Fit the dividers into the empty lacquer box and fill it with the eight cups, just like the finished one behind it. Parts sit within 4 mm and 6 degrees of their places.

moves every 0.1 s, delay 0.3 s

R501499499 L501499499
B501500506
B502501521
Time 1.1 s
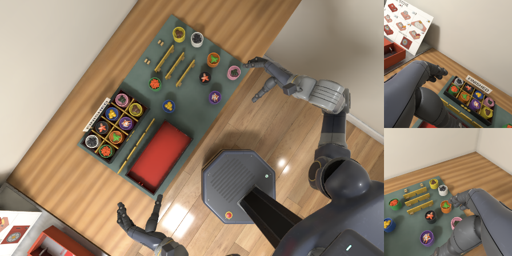C587 R552698301441579483481507598096t515488623i521606624m504606625r487607622l472604602e634719287 L465681209486560579598496521096t515512623i521394624m504394625r487393622l472396602e473679107

L500500499 B504502538
B505503549
B505503550
B504503540
B502501522
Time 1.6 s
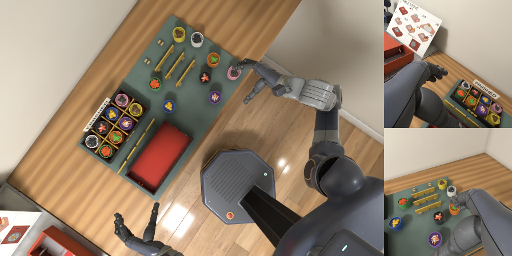C587 R542698299443579478474507596096t515488623i521606624m504606625r487607622l472604602e627718290 L461681200479560577596496529096t515512623i521394624m504394625r487393622l472396602e476679101

hold
hold
hold
R500500500
hold
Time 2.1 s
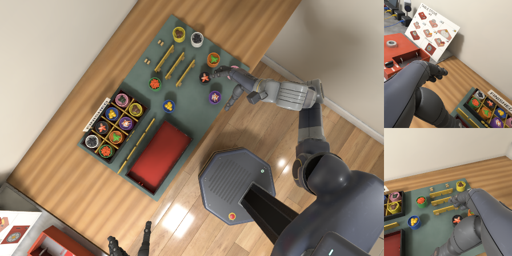C587 R527698294446579473464507593096t515488623i521606624m504606625r487607622l472604602e611718295 L458681187472560575593496538096t515512623i521394624m504394625r487393622l472396602e484679089

hold
hold
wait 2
Le490513509
Le482524517
Le481528519
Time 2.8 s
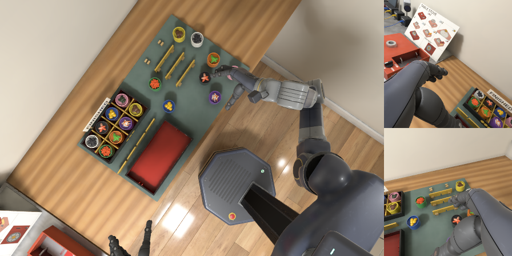C587 R528698294445579473464507593096t515488623i521606624m504606625r487607622l472604602e611718295 L458681188472560575593496538096t515512623i521394624m504394625r487393622l472396602e484679089

Rt500501501i500499501m500498500r500498500l500499501 Le483526520
R495503495501498500500t500510501i500490501m500490500r500490500l500493504e500498501 L501492500
R486507490501496500500t500512501i500487501m500488500r500488500l500492504e500493503 L501481500e498482501
R477511485502495499500t500515501i500487500m500488500r500488500l501492504e494494504 L502470499e501468498
R471514482503494499500t500513500i500488500m500488500r500488500l501492503e484498504 L502461499e498466504
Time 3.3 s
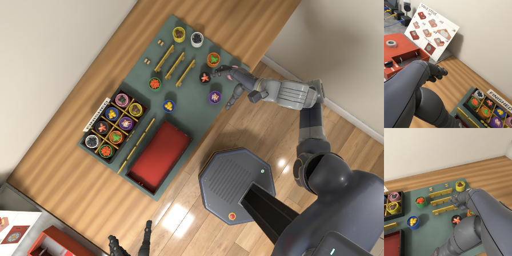C587 R528698294445579473464507593096t515488623i521605624m504606625r487606622l472604602e611719295 L458681188472560575593496538096t515512623i521394624m504394625r487393622l472396602e477690097

R468515480503493499500t500512500i500488500m500488500r500488500l500492503 L501463500e497472507
R467516481503493499500t500512500i500488500m500488500r500488500l500491502 L500472500e494485510
R468516481503492499500t500512500i500488500m500488500r500488500l500486501 L501483499e494494510
R468516480503492499500t500510500i500488500m500488500r500488500l500488500 L501493499
R468515480503493499500t500509500i500488500m500488500r500488500l500490499e470507496
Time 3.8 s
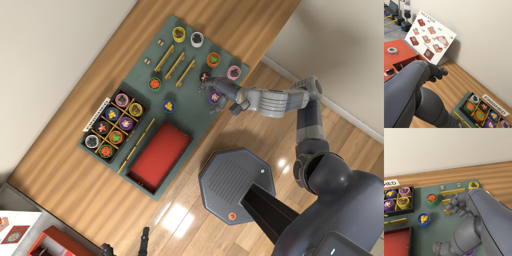C587 R515705286450581471455505589062t515509624i521584625m504586625r488586622l473591608e606717296 L458666188472560575592496538096t515512623i521394624m504394625r487393622l472396602e475677099

R469515479503493499500t500509500i500490500m500488500r500488500l500490500e471507495
R469516479503493499500t500510500i500495500m500495500r500495500l500489500e474503496
R468515481503493499500t500503500i500497500m500495500r500496500l500495500e474500496
R468515481503493499500t500504500l500496500e475499496
R468516480502493500500t500503499i500497499m500498499e476499495
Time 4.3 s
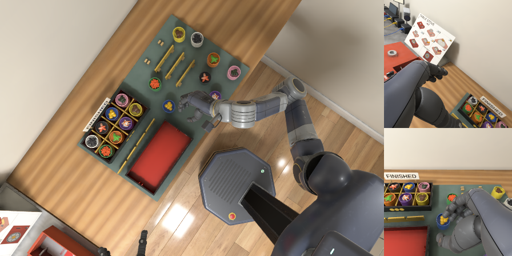C587 R496714276457584468443501582027t515524625i521566626m504567626r488567622l472573609e591719296 L458661188472560575593496538096t515512623i521394624m504394625r487393622l472396602e474675101

R469516481502493500500t500501500i500499500m500499500l500499500
R469515481503493499500t500501500
R469516481503493499500
R469517481503493499500
R470518481503493499500e476497490
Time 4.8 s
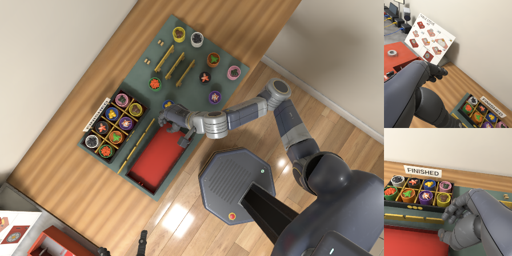C587 R478723266463587467432499573016t515531624i521562625m504562625r488563622l472565609e577718294 L458661188472560575593496538096t515512623i521394624m504394625r487393622l472396602e474675101

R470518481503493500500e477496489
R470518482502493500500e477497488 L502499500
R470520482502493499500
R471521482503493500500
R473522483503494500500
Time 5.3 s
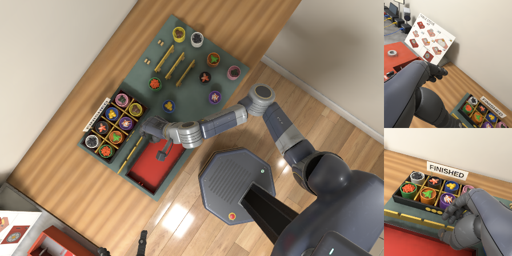C587 R461733256470590467423497563016t515531624i521562626m504562626r488563622l472565609e563717288 L457661188472560575593496538096t515512623i521394624m504394625r487393622l472396602e474675101

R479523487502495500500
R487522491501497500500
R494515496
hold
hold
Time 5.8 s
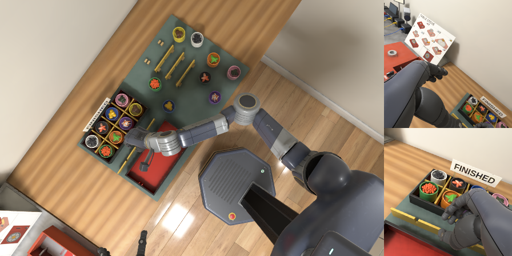C587 R445745247476592468415496553016t515531624i521562626m504562626r488563622l472565609e552717280 L457661187472560575592496538096t515512623i521394624m504394625r487393622l472396602e474675101

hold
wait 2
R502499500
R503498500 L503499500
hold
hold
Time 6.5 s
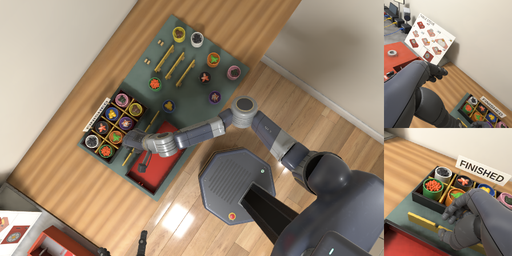C587 R443749246476592468415496552016t515531624i521562626m504562626r488563622l472565609e551718278 L458661187472560575593496538096t515512623i521394624m504394625r487393622l472396602e474675101

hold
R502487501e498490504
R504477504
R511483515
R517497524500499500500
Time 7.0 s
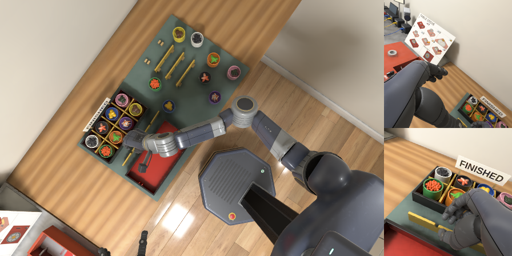C587 R444749246476592468415496552016t515531624i521562626m504562626r488563622l472565609e551718279 L458661187472560575593496538096t515512623i521394624m504394625r487393622l472396602e474675101

R514511519
R507519509
R503514501 L501499500
R501504500
hold
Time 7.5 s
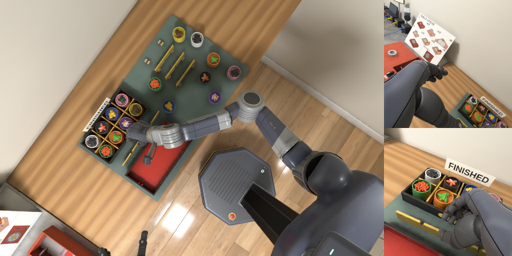C587 R449745253476592468415496552016t515531624i521562626m504562626r488563622l472565609e556718283 L458661188472560575593496538096t515512623i521394624m504394625r487393622l472396602e474675101

hold
R501503500
R501506500
R501508500
R501508500e500500500
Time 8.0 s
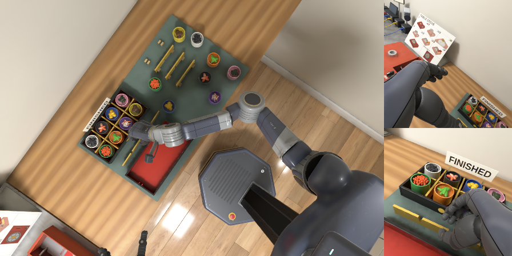C587 R449749254476592468414496552016t515531624i521562626m504562626r488563622l472565609e557720283 L458661187472560575593496538096t515512623i521394624m504394625r487393622l472396602e474675101

R501507500
R501505501
R502503500
hold
hold
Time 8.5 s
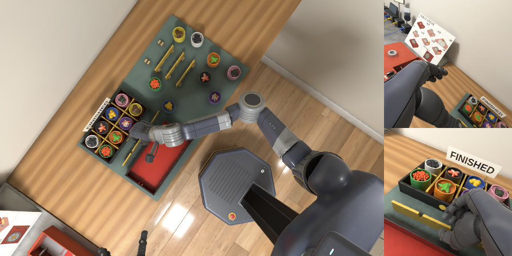C587 R449753254476592468414496552016t515531624i521562626m504562626r488563622l472565609e558721283 L458661187472560575593496538096t515512623i521394624m504394625r487393622l472396602e474675101

R501499500
Rt500504500i500495500m500495500r500495500l500495500
Rt500505500r500494500
Rt500505500i500494500m500494500r500494500l500495500
Rt500505500i500494500m500494500r500494500l500494500
Rt500505500i500494500m500494500r500494500l500495500
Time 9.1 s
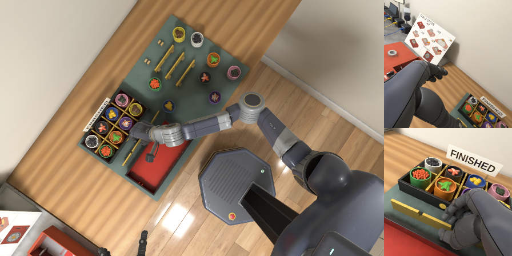C587 R449754254476592468414496552011t515533624i521560626m504560626r487561622l472563609e558721282 L458661187472560575593496538096t515512623i521394624m504394625r487393622l472396602e474675101

Rt500503500i500497500m500495500r500495500l501494500
Rt500505498i500497498m500499499r500495499l501494500
Rt501510496i500495497m500499498r500497499
R501498500
R501487500t500510497i499493498m500497499l500498500
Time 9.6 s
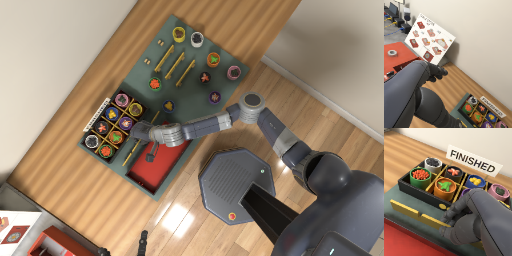C587 R449753254476592468414496552002t515537625i521554626m504553627r487552622l472554609e558721282 L458661187472560575593496538096t515512623i521394624m504394625r487393622l472396602e474675101

R502475500
R503463498
R507458494m500498499e493480506
R520470481501501499500e499488506
R533488469502502499500e504501503
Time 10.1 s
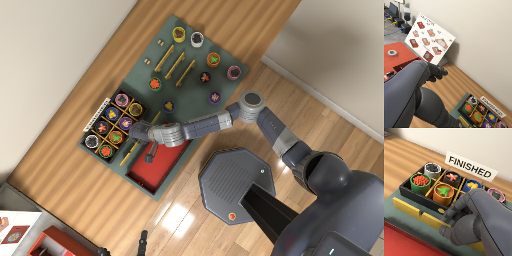C587 R449747254476592468414496552001t515538625i521554626m504553626r487551622l473550610e557719283 L458661188472560575593496538096t515512623i521394624m504394625r487393622l472396602e474675101

R538499464502502499500e505508500
R536503466e504508498
R527510475501501499500
R516515486
R507511494
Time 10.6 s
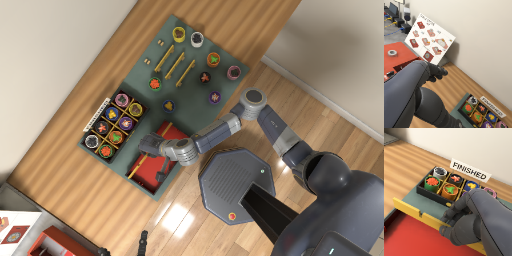C587 R462737240476593471416495554001t515538625i521554626m504553625r487551622l473550610e557716285 L458661187472560575593496538096t515512623i521394624m504394625r487393622l472396602e474675101

R503504498
hold
hold
R501500500501497502500
R501501500502494504500
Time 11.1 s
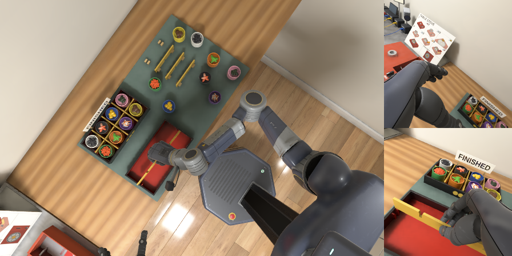C587 R468741234477593472416496554001t515538625i521554626m504553625r487551622l473550610e559720284 L458661188472560575593496538096t515512623i521394624m504394625r487393622l472396602e474675101

R502502501
R502504501
R501505500
R501506500
R501504500
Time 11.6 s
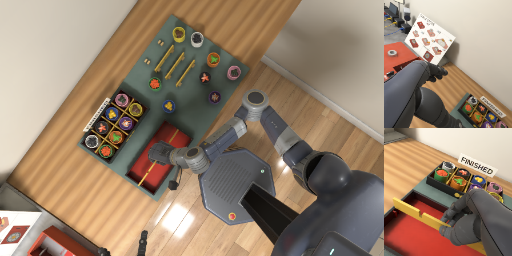C587 R468742234475593472414492550001t515538625i521554626m504553625r487551622l473550610e561721285 L458661188472560575593496538096t515512623i521394624m504394625r487393622l472396602e474675101

R501503499500500501500
R501502500499500502500
R502502501498500502500
R502502501498500501500
R502503501
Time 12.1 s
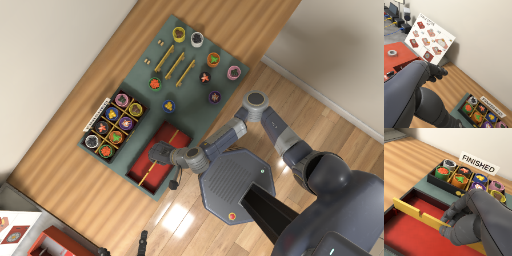C587 R468745234474593472414491549001t515538625i521554626m504553625r487551622l473550610e562723284 L458661187472560575593496538096t515512623i521394624m504394625r487393622l472396602e474675101

R501506501
R501509500e503502501
R501510500
R501509500
R502508500
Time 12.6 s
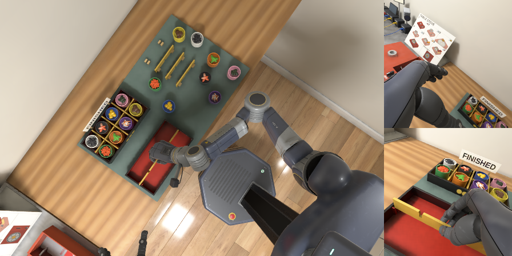C587 R468748234473592470414491550001t515538625i521554626m504553625r487551622l473550610e564725284 L458661187472560575593496538096t515512623i521394624m504394625r487393622l472396602e474675101

R502507500
hold
hold
R501500500
hold
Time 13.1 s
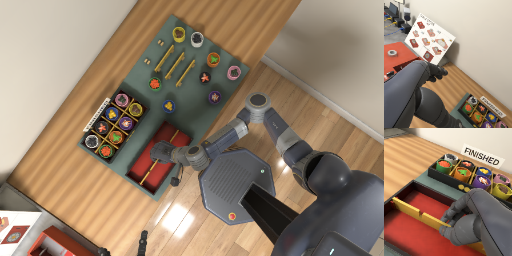C587 R468752234473592470414491550001t515538625i521554626m504553625r487551622l473550610e566727283 L458661187472560575593496538096t515512623i521394624m504394625r487393622l472396602e474675101

Rt499508497i500495498m500499499r501500500
Rt500503499i500498499m500499500r501500500
R501499500t500499500i500501500m500501500r500501500l500501500
Rt500498500i500502500m500502500r499502500l500503500
R501496500t500497500i500503500m500504500r499504500l500504500
R501487500t500496500i500504500m500505500r500505500l500505500
R501476500t500492500i500509500m500510500r501508499l500515500
R501469500t500495500r500509500l500513500e490483506
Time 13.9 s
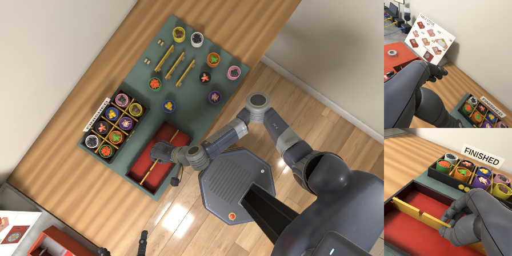C587 R468752234473592470414491550004t515536625i521555626m504554625r487552622l473551609e566727283 L458661188472560575593496538096t515512623i521394624m504394625r487393622l472396602e474675101

R502469500r500508500
R502480500l500503500
hold
R501499500
hold
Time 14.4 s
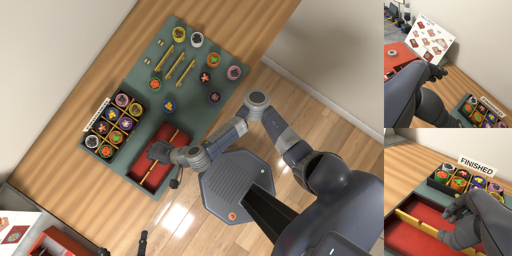C587 R468740234473592470414491550020t515529625i521565626m504564625r487563622l473566609e562721285 L458661187472560575593496538096t515512623i521394624m504394625r487393622l472396602e474675101

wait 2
Rt500499500i500502500m501499500
Rt499490502i499512502m501492494r500495498l500499499
R501499500t499476502i497526502m501481477r501482485l503488494
Rt500466499i495534498m502480461r502476466l507473478
Rt501469496i495527495m501489460r502482452l506475463
Ri498515496m501497477r501494464l502487460
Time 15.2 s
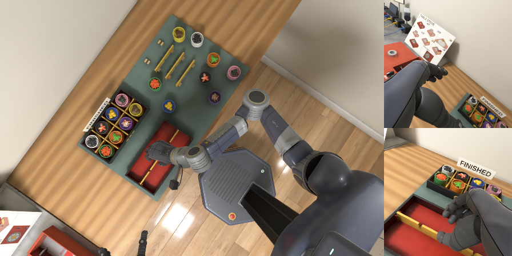C587 R468739234473592470414491550028t515523626i521573627m505559621r487562620l473565609e561720285 L458661187472560575593496538096t515512623i521394624m504394625r487393622l472396602e474675101

Ri499505498m501500489r500500482l500498476
Rm500501495r500501496
Ri499500500m500501497r500500498l501500498
Rl501500498
Rt500504501i500496501r500500498l500501497
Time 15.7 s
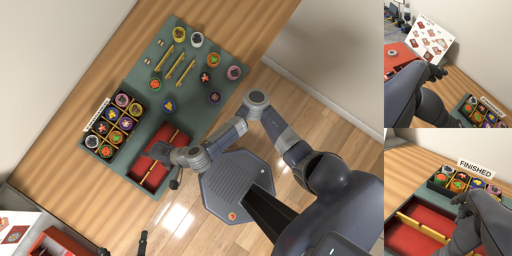C587 R468739234473592470414491550071t515488623i516605624m506543576r490540568l478538563e561720285 L458661187472560575593496538096t515512623i521394624m504394625r487393622l472396602e474675101

R503499507502500499500t500516502i500488502
R506499518505501497500t500518501i500487501
R509499528509502495500t500514500i500487500
R511500534511502494500t500512500i500488500e506484512
R511500537511502493500t500515500i500487500
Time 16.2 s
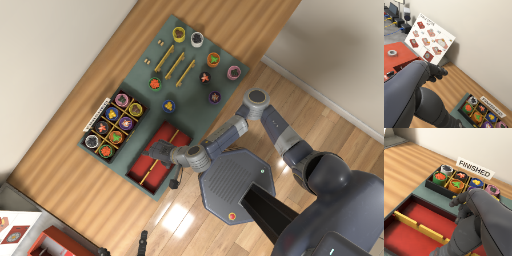C587 R469738236475593472414491550058t516497624i515597625m506544574r490540566l478539560e562720286 L458661187472560575593496538096t515512623i521394624m504394625r487393622l472396602e474675101

R511499538512503493500t500516500i500487500
R511499537512503493500t500512500i500488500
R511500537512503493500t500508500i500488500e506484509
R511500538512503493500t500498500i500498500
R511500538512502493500t500503499i500495499m500500499r500501499l501500499
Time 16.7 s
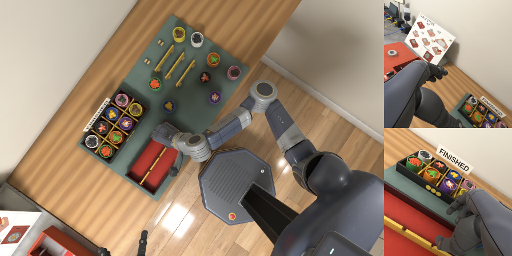C587 R474739256486599493415491552025t515520624i515576625m506544574r490540566l478539560e565713291 L458661188472560575593496538096t515512623i521394624m504394625r487393622l472396602e474675101

R512501537512502493500t500503500i500496500m500499500r500501500l501500500
R511501537512503493500t500503500m500499500e506486507
R511501537512503493500t500503500m500500501r500500501
R511501537512503493500i500497499m500501500
R511503537512503493500t499499500i499499500
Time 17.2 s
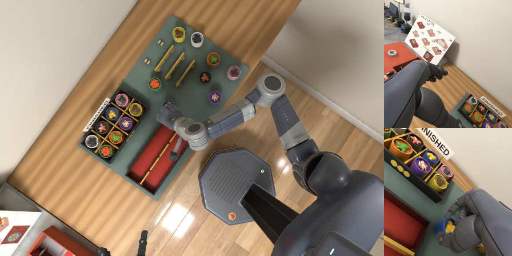C587 R481739277500599515416492554014t515526624i516567625m506543574r490540565l479539559e570706296 L458661188472560575593496538096t515512623i521394624m504394625r487393622l472396602e474675101

R511504537512502493500t500501500i500498500e506492504
R511505537511502493500t500505499i500494499m500500499r500500498l500500499e506491504
R511506537511503493500t500499500i499500500m500500501r501500500l500499500e504492503
R510509536512503493500t500500501i500502500m500500501r500500501l500499500e503495502
R510511535512502494500r500500501l500500501e502498501
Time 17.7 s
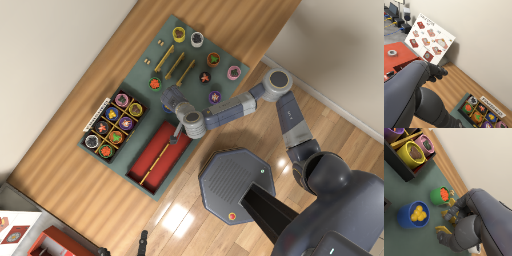C587 R487741299514592536418491556012t515527624i515564625m506544574r490540566l479539560e573701299 L458661188472560575593496538096t515512623i521394624m504394625r487393622l472396602e474675101

R509514528509502495500l500501500
R507516519506501496500
R503512509
R501505502501500500500
hold
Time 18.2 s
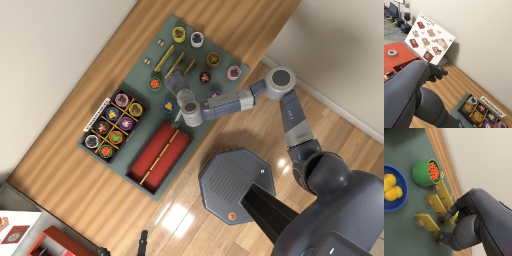C587 R493747317527582551419490558011t515528625i516565625m506544575r490540566l479539560e576699300 L458661188472560575593496538096t515512623i521394624m504394625r487393622l472396602e474675101

R501499499
Rt500503499
R501504500t500507499i500497500
R500510500500501500500t500506500
R500511500i500496500
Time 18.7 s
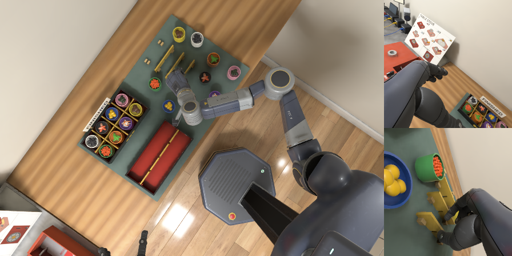C587 R493749318528580552419490558011t515528625i516565625m506544575r490540566l479539560e576700299 L458661188472560575593496538096t515512623i521394624m504394625r487393622l472396602e474675101

R501509500t500503500i500496500
R501506500t499505500i500496500
Ri500496500
R501499499t500504500i501496500
Rt500502500i500496500
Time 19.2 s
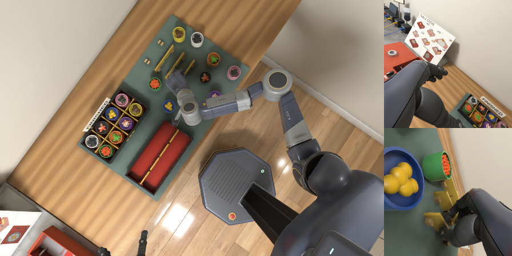C587 R493754319528580552420490559001t515536624i516560625m506544575r490540566l479539560e575703299 L458661188472560575593496538096t515512623i521394624m504394625r487393622l472396602e474675101

R501499500i500498500
Rt501506498i501496498m500500499r500500499l500500499
R501491500t501511496i501492497m500500497r500500497l500500497
R501479500i501493497l501500497e501488503
R500466496500498500500t501509497i501492497m500500497r500500497e500480504
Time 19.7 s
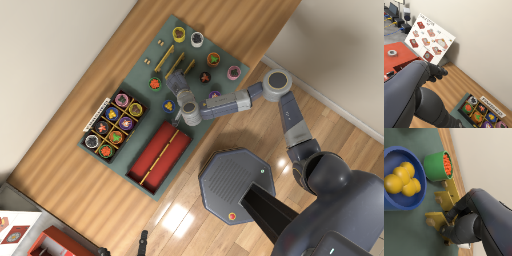C587 R493754318528580552420490559000t515538625i516556626m506544575r490540566l479539560e575703299 L458661188472560575593496538096t515512623i521394624m504394625r487393622l472396602e474675101

R499457491500496500500m500500497r500500497l501501498
R497460480500492500500m500500497r500500497l501500498
R495471467500486500500m500500497r500500497l500500498
R493484460501483500500m500500497r500500497l500500498e500493501
R492494460501482500500e498495500
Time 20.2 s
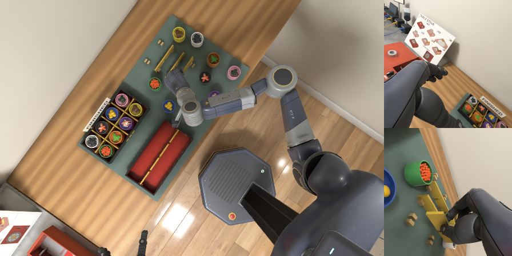C587 R492739316526581553417490555000t515541624i516556625m506544570r490540562l479540556e576696300 L458661188472560575593496538096t515512623i521394624m504394625r487393622l472396602e474675101

R492499459500482500500m500500497r500501498l500501498e498498500
R493500459500482500500e495500498
R493500459500482500500m500500497r499501498l500501498e495502498
R492500459500482500500e495501499
R492500460500482500500e493499498
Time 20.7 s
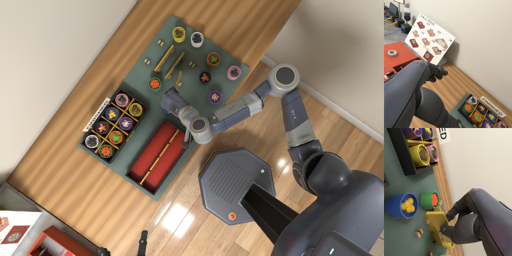C587 R487733295507580560404489526000t515541624i516556625m506544566r490541558l479540553e575692300 L458661188472560575593496538096t515512623i521394624m504394625r487393622l472396602e474675101

R493500460500482500500m500501499r500502499l500501499
R493499460500482500500
R493499460500482500500
R492500460500482500500e489498496
R492500461500482500500e489496496
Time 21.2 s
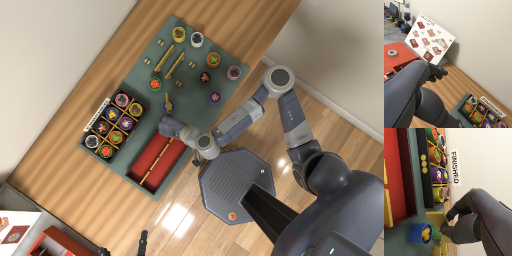C587 R481733273487579559401490492000t515541624i516556625m507545563r490542556l478542551e572692299 L458661188472560575593496538096t515512623i521394624m504394625r487393622l472396602e474675101

R493499461500482500500e490499496
R493499461500481501500e490499495
R492500461500481501500
R492500461500482500500
R492499461500482500500
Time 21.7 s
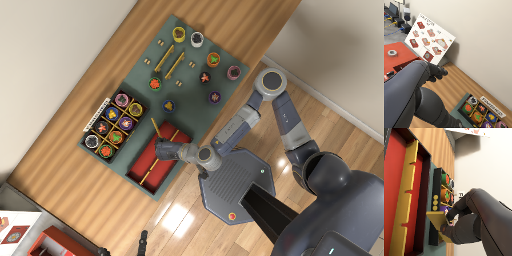C587 R475733251468579552410490459000t515541624i516556625m507545563r490543556l478542550e565691297 L458661188472560575593496538096t515512623i521394624m504394625r487393622l472396602e474675101

R492500461500482500500
R493504462500482500500e486497492
R493510464500483500500e485499490
R495515473500487501500e489505492
R498520484499492500500
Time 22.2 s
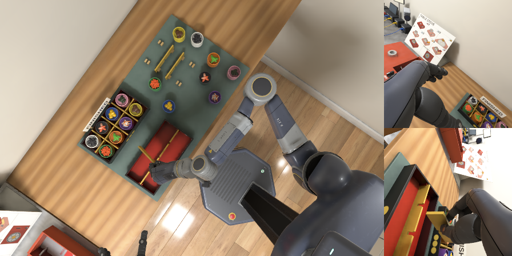C587 R469733229452579538429491430000t515541624i516556625m507545563r490543556l478542550e557691293 L458661188472560575593496538096t515512623i521394624m504394625r487393622l472396602e474675101

R500515493
R501506498
R502501500500500501500
R501499501
hold
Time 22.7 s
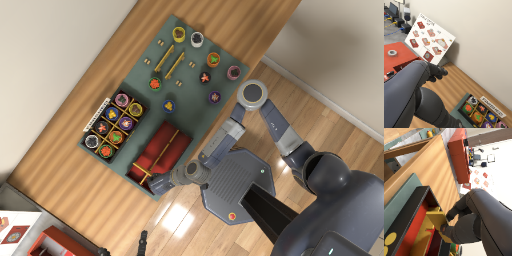C587 R466741218446579529442490419000t515541624i516556625m507545563r490543556l478542550e552693289 L458661188472560575593496538096t515512623i521394624m504394625r487393622l472396602e474675101

R502500502498500501500
R503501503495501501500
R504502503495502502500
R503503502
R502504499
